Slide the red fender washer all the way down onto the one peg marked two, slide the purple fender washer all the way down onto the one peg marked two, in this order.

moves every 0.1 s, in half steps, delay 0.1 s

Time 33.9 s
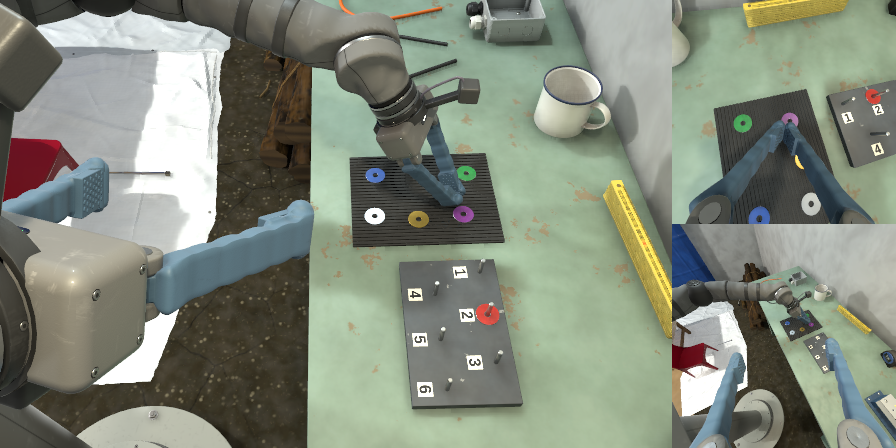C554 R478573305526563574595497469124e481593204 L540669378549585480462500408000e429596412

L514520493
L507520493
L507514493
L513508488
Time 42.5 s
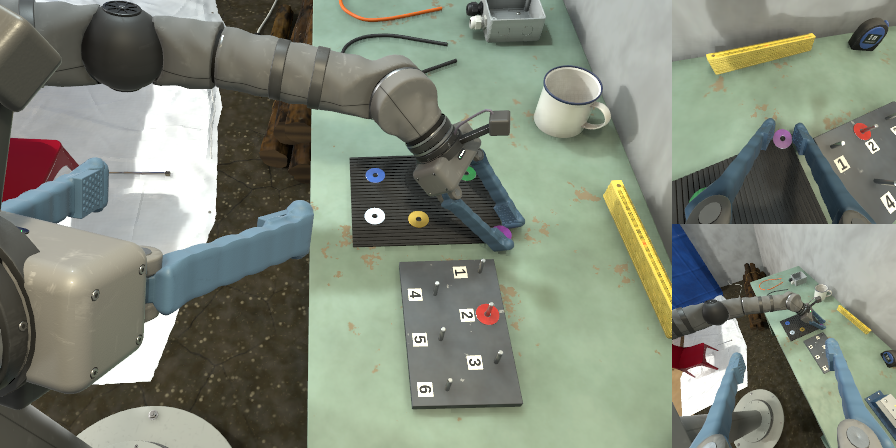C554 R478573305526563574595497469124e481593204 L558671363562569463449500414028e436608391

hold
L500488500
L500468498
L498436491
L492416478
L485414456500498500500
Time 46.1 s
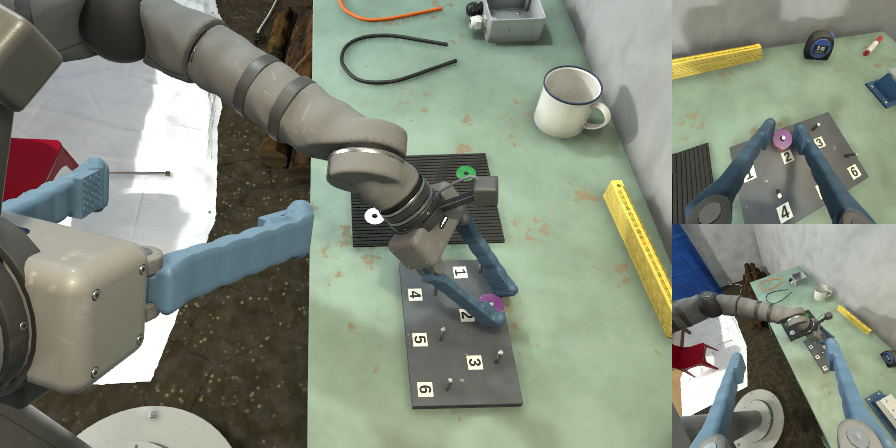C554 R478573305526563574595497469124e481593204 L548664331563569465452500412028e436602396

L500526500
L500524500
L500518500
L500510500
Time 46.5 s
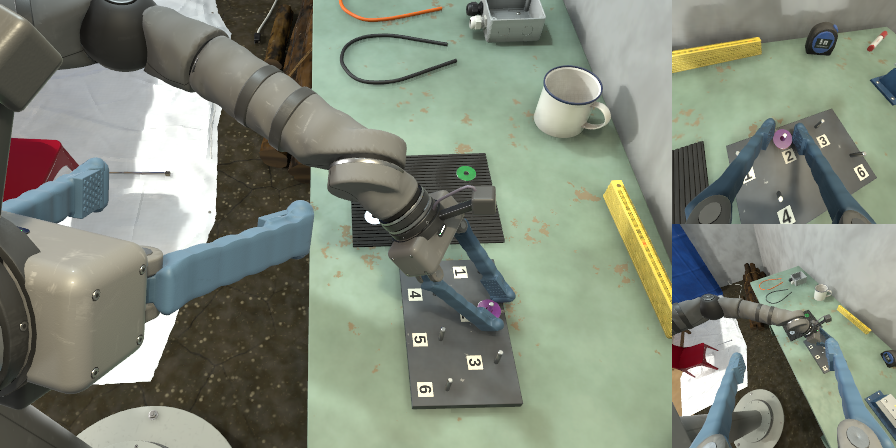C554 R478573305526563574595497469124e481593204 L548668331563569465452500413028e436604395

hold
hold
L500502500500500500510
hold
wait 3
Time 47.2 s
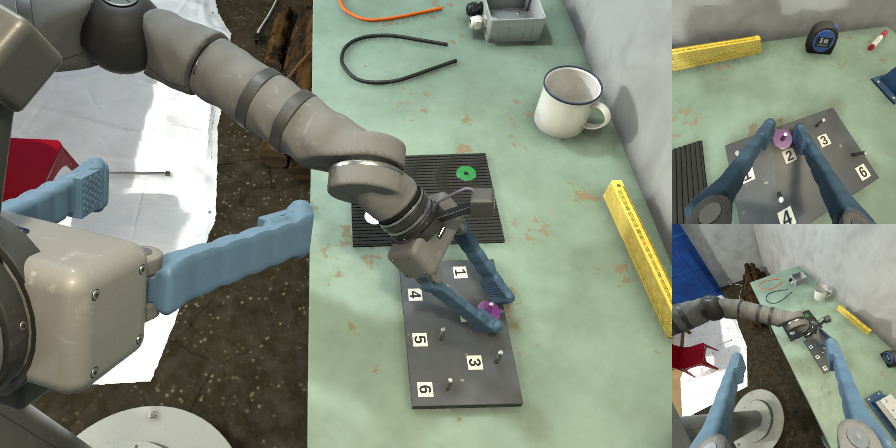C554 R478573305526563574595497469124e481593204 L548668332563569465452500412036e436604395

hold
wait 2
L500490498
L500474498
L500450498
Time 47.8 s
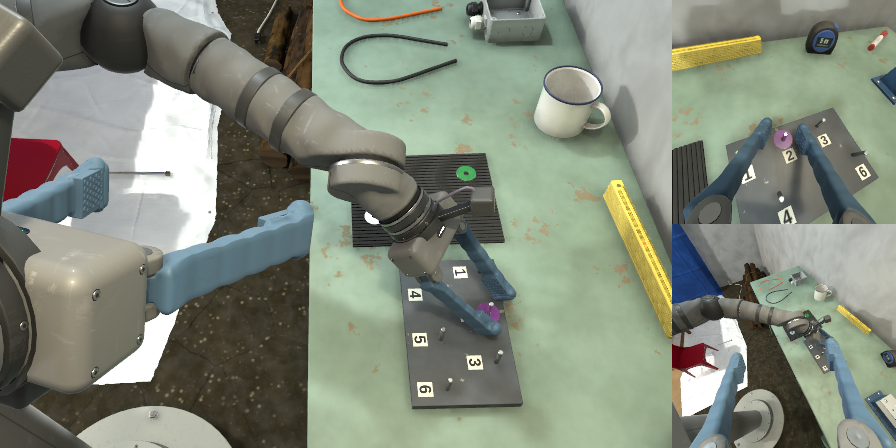C554 R478573305526563574595497469124e481593204 L548668331563569465452500413038e436604395

L498432502
L489418506
L479408514
L458410526
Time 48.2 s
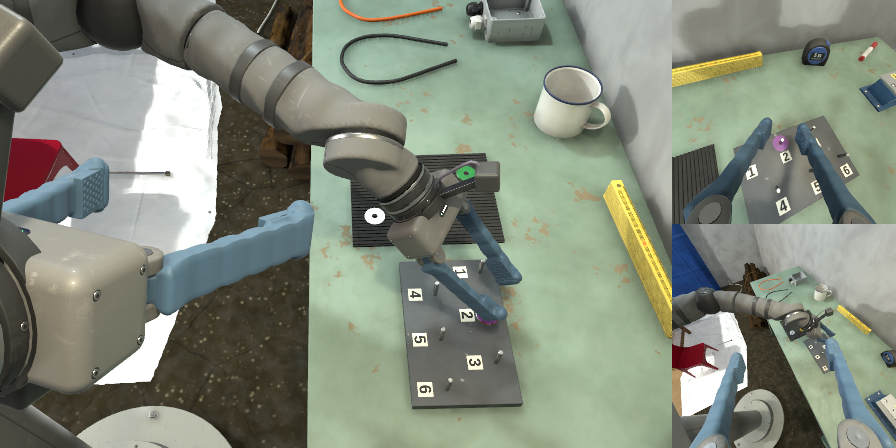C554 R478573305526563574595497469124e481593204 L546654332563569465452500412038e436596400

L441418537
L425430546
L418440551
L416450552
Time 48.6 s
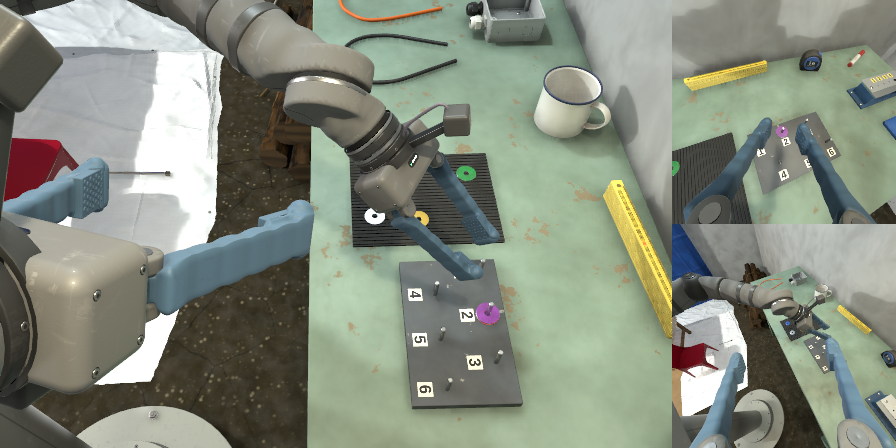C554 R478573305526562574595497470124e481593204 L537642338564569465452501412038e431589410

L421460549
L432470541
L449480530
L470490518
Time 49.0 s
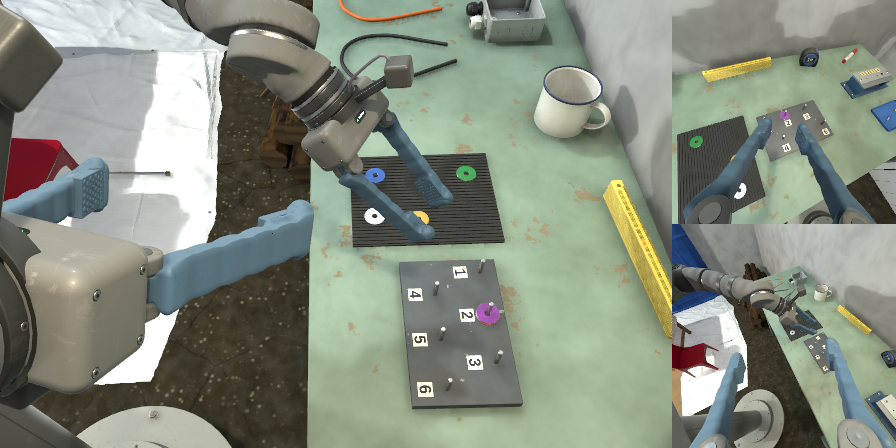C554 R478573305526562574595497470124e481593204 L524635346564569465452501412038e422584424

hold
hold
hold
L500500500
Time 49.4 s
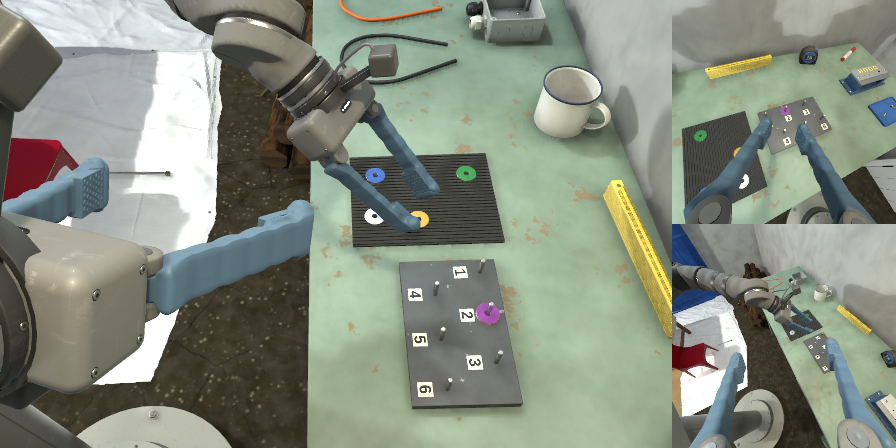C554 R478573305526563574595497469124e481593204 L522634348563569465452500412038e419583427

hold
hold
hold
hold
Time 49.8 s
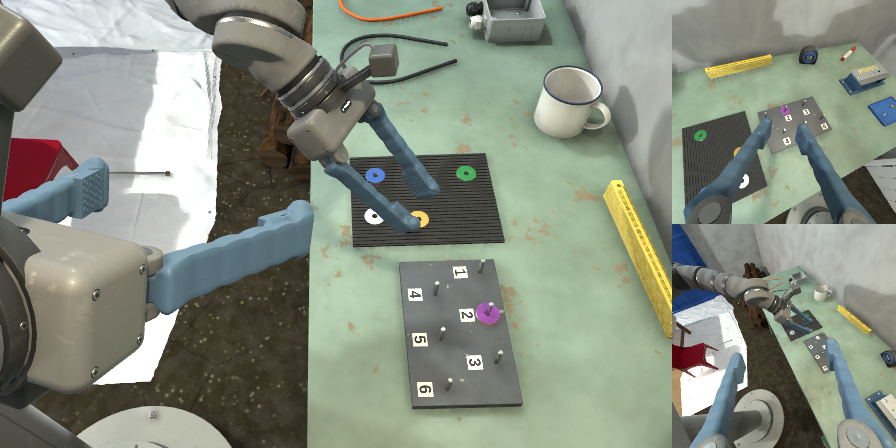C554 R478573305526563574595497469124e481593204 L522634348563569465452500413038e419583427

hold
hold
hold
hold
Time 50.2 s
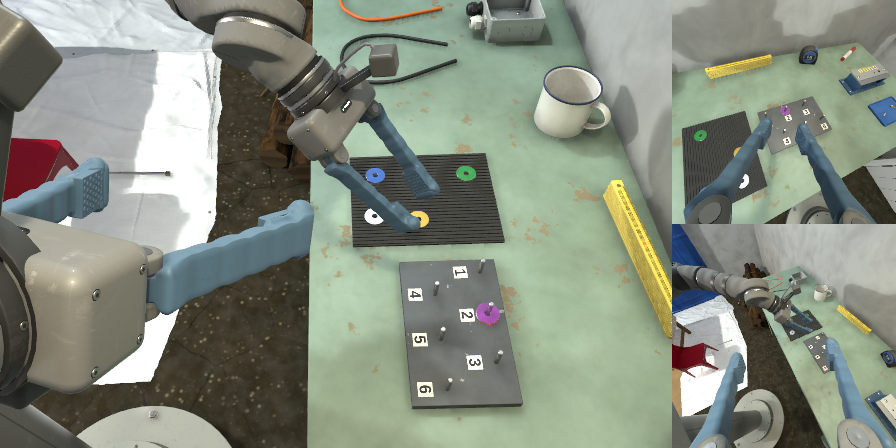C554 R478573305526563574595497469124e481593204 L522634348563569465452500413038e419583427

done
